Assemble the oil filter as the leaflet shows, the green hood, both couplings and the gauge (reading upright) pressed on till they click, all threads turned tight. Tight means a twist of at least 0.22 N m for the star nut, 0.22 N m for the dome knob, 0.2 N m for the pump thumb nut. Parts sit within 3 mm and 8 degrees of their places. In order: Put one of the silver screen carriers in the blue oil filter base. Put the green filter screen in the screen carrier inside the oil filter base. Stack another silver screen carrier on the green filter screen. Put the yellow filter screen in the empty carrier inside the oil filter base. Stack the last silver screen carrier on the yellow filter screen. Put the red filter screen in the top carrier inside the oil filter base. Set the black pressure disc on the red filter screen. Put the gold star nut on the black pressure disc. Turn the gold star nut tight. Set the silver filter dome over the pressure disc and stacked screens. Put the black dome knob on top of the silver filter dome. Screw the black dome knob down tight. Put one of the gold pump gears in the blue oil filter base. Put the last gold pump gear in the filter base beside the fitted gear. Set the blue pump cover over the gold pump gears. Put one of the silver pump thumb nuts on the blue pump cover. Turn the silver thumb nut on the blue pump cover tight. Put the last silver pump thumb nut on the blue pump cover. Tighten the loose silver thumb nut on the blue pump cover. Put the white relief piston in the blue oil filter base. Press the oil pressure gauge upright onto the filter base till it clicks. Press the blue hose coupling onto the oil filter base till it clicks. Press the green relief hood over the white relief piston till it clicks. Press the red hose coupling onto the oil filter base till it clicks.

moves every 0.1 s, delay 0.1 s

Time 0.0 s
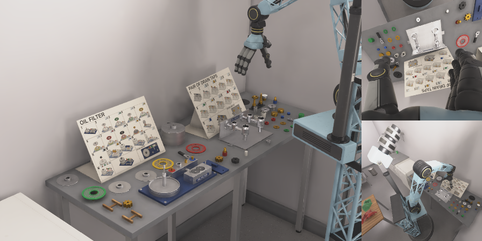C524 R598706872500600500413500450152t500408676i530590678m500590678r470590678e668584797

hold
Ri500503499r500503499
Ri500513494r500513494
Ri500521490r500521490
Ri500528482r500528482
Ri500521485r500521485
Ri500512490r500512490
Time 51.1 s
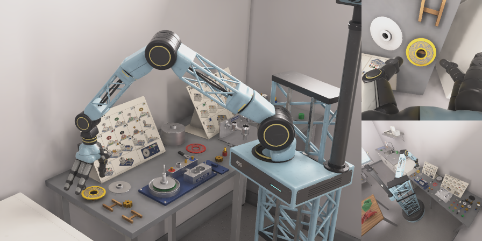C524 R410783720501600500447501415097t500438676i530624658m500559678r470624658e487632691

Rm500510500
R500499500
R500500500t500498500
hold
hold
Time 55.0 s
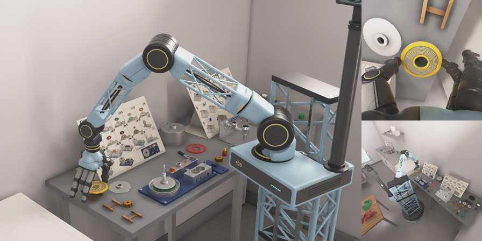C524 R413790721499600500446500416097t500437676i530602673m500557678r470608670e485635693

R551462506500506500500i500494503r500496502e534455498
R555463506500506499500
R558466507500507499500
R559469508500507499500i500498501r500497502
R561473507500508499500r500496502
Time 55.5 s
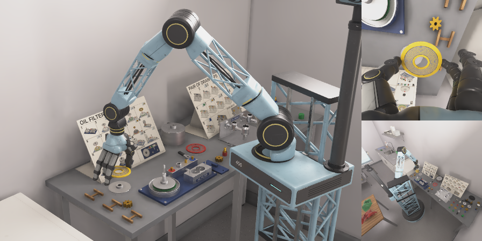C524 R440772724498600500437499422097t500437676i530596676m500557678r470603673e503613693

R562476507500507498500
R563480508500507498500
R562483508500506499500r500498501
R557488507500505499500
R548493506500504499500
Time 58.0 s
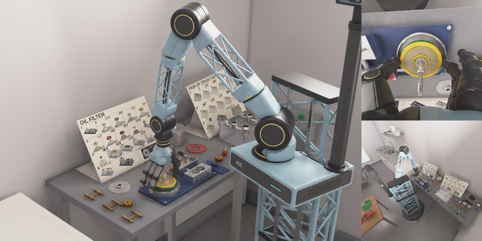C524 R485789729501600502426502433097t500437676i530595676m500557678r470598675e511609706

hold
hold
R500501500t500509501m500487500r500499500
Rt500503500m500496500r500499500
Rt500499500m500501500r500501500
Rr500501500
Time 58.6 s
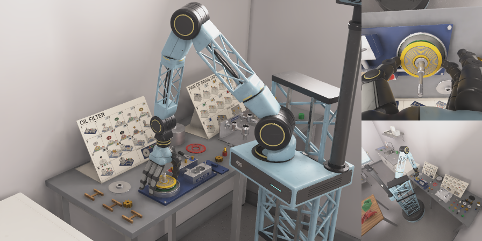C524 R485789729501600502426502433098t500437676i530595676m500557678r470597676e511609707

Rt500499500
Rt500499500m500501500
Rt500499500m500502500
R500499499t500499500
R500492499
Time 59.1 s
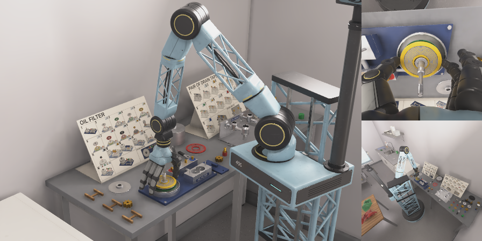C524 R485789729501600502426502433101t500435676i530595676m500559678r470598676e511609707

R500482500m500502500
R500469500t500498500i500504498m500502500r500503498
R500459500t500495500i500516491m500504500r500514492e528473477
R499455500t500494500i500519489m500507500r500516491e532472474
R500457500500500500500i500519488r500515490e531475477
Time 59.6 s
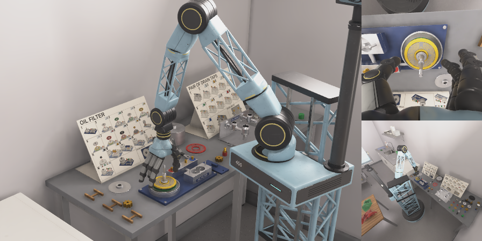C524 R485778729500600502426501432105t500433676i530599674m500562678r470602674e519601701

R500467500i500515489r500508494e525482483
R500477500i500511491r500506495e517488489
R500489500t500501500i500508494r500505496e508495494
Rr500505496
Rt500503500r500505496
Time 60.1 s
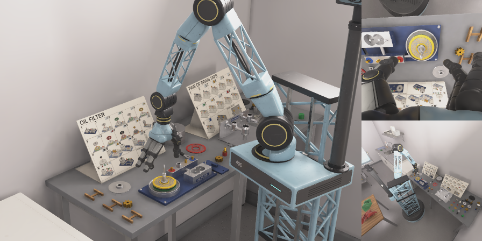C524 R485762729500600502426501432116t500428676i530622659m500567678r470614666e531592693

Rr500505496
R500498500m500498500r500510492
R499490500500502500500t500505500m500495500
R497482501500505500500t500508500m500491500
R490482502500512500500t500511500m500489500
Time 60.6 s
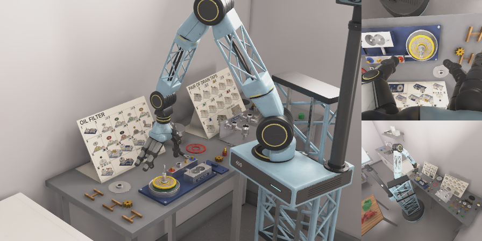C524 R485761729500600502426501433112t500431676i530624657m500566678r470621661e532592693

R482488503500520500500t500510500m500488500
R473497504500531499500m500488500
R467503506500539500500t500506500m500488497
R467507506500542500500t500506500m500488492
R469509506500543500500t500507500m500488487
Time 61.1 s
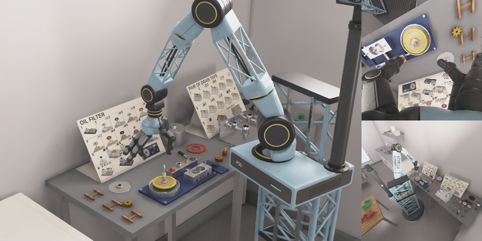C524 R475756731501600501404501470084t500442676i530624657m500549677r470623659e527594687

R471511505500544501500t500508499m500489485
R473512504500544501500t500510494m500496492e469522484
R475513504500543501500t500511489m500497494
R475514504500543501500t500512485m500498498
R476515504500543501500t500511486
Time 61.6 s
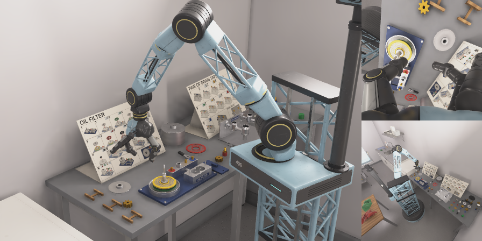C524 R460762734501600500412501547057t500454672i530624657m500535662r470623659e511604679

R477516505500544501500t500506498i500499501m500497499r500501499
R478517504501544501500t500496503i500500499m500499500r500502498
R478518504501543500500t500498500
R477519504501543500500t500501496i500501499e473533482
R477521504500544501500t500503497m500499500e474535483
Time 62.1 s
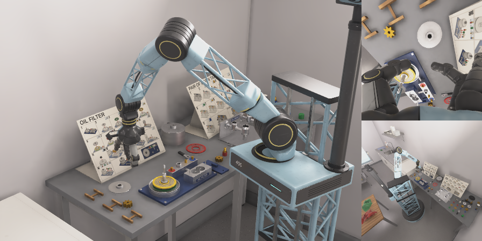C524 R448770736501600500471500596047t500462663i530623658m500532660r470622659e497618671

R477524503501543501500t500502500i500498502m500496498r500501499
R480526504501542501500t500499500i500499501m500501500r500503497
R483528503501538501500t500501499
R489529502501532501500i500501499r500504496
R495526501500520501500r500504496
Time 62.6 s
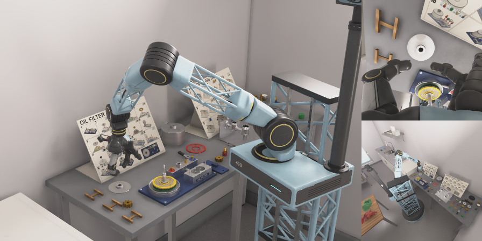C524 R437783737501600500544500590044t500464659i530624657m500531660r470622660e484638664

R498521501500509501500
R500511501500503501500r500503497
hold
hold
hold
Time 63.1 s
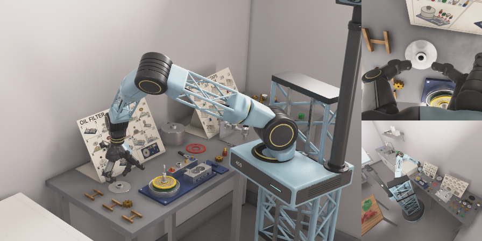C524 R436791738500600500561500579045t500465658i530624657m500533660r470621660e480645664

R500501500r500503497
hold
hold
Rr500503497
R500501500500501500500
R501512499500510500500r500503497
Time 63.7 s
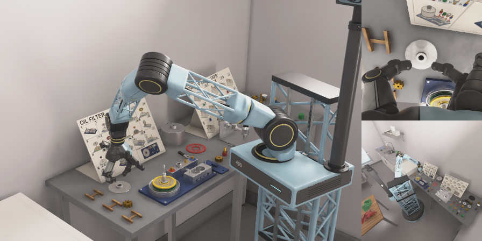C524 R436792738500600500561500579045t500465658i530624657m500533660r470619662e480645664

R501523499500517499500r500503497
R501526499500514499500r500506494e489523497
R500519500e493515500
R501510500e497507501
hold
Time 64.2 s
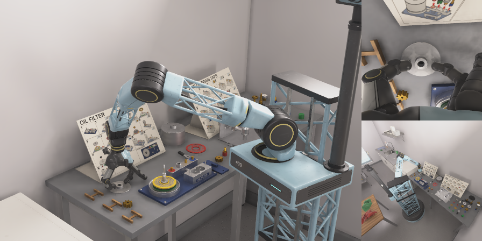C524 R436801738501600500574499567045t500465658i530624657m500533660r470618663e476652663

R500500500
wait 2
Rm500498500
Rt500503500m500495500
hold
Rt500504500m500495500
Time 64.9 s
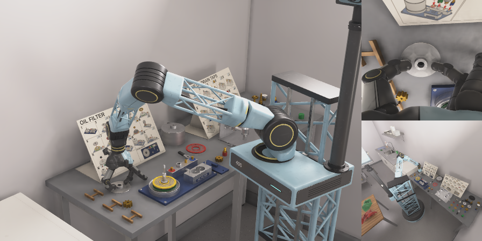C524 R436801738500600500574500568043t500465658i530624657m500531660r470619662e476653663

Rt500506500m500495500
Rm500495500
Rm500495500
Rt500504499m500495500
Rm500495500
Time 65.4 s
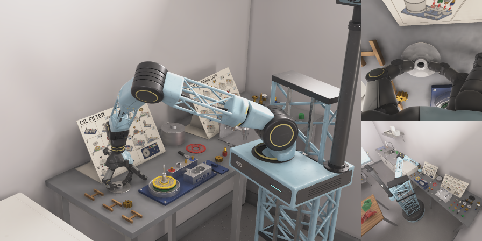C524 R436801738500600500574500568029t500471659i530624657m500524660r470619662e476653663

Rt500500499m500497499
Rt500503498i500495505m500492496r500503498
Rt500507496i500493506m500487493r500499501
Rt500508496i500493506m500487493r500495504
Rt500508497i500492506m500490496r500492506
R500499500t500507498i500492506
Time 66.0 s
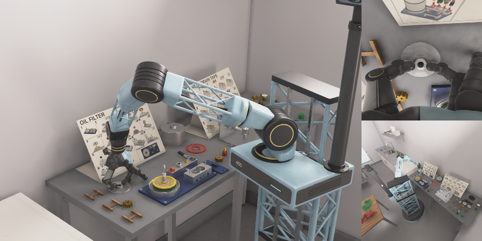C524 R436801738500600500574500568024t500473657i530619662m500520659r470618663e476653663

R500492500i500492506
R502483500t500507497i500492505m500489495r500496503
R508468499500501500500t500509497i500493504m500487495r500495503
R516456497500502500500
R528449496500504500500t500510496i500493504m500486494e524459485
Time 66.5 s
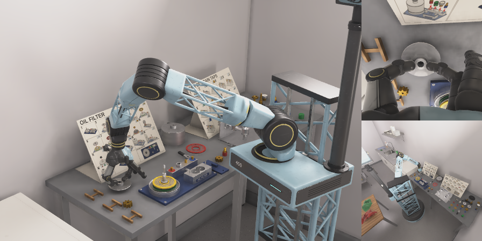C524 R437795737500600500574500567024t500473658i530607670m500520660r470610669e478648662

R538448494500505500500t500511495i500492504m500484492r500496502e529455483
R546449493500506499500r500494503e533454484
R550453492500506499500i500494503r500493504e536455485
R555459491500506499500i500496502r500494503e538458487
R558467491500505499500r500494503e538462489
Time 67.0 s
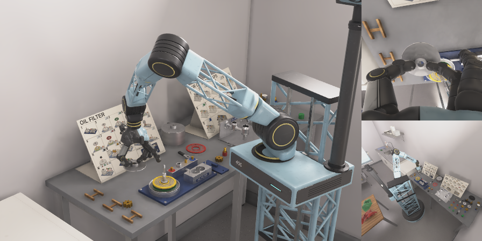C524 R456769734499600500580500560023t500474659i530598675m500520660r470602673e494624655

R556477491499505499500
R551487492499504498500
R539497494i500499500r500497501
R527504495500501498500
R514510497
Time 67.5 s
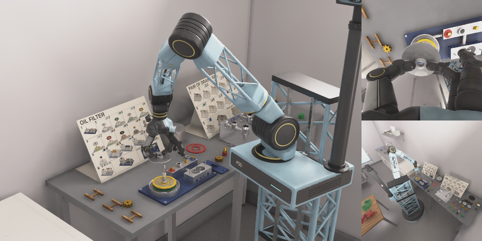C524 R483759730499600500584501554023t500474659i530595676m500520660r470596676e511608653

R505514499
R501510501
R500504501
hold
hold
